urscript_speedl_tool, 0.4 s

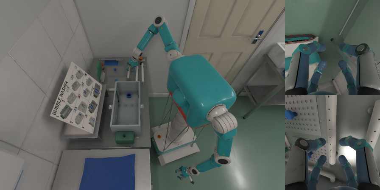R -131 1004 1045, -38 93 -1, 64 25 -73, 41, tips 0 -27 123, 27 0 123, 0 27 123, -27 0 123. L 306 1469 211, -48 88 -1, -28 -16 -95, 40, tips 0 27 123, 26 0 123, 0 -26 123, -26 0 123. Base. Camera 1883, -1 81 59, 100 1 0

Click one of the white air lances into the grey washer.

speedl(in_tool([-0.001, 0.000, 0.025, 0.00, 0.00, 0.00]), a=5) # right
rq_move(171) # right
set_thumb([0.000, 0.000, 0.000]) # right
set_index([0.000, 0.000, 0.000]) # right
set_middle([0.000, 0.000, 0.000]) # right
set_ring([0.000, 0.000, 0.000]) # right
speedl(in_tool([0.000, 0.000, 0.000, 0.00, 0.00, 0.00]), a=5) # left
rq_move(175) # left
set_thumb([0.000, 0.000, 0.000]) # left
set_index([0.000, 0.000, 0.000]) # left
set_middle([0.000, 0.000, 0.000]) # left
set_ring([0.000, 0.000, 0.000]) # left
set_base([0.000, 0.000, 0.000])
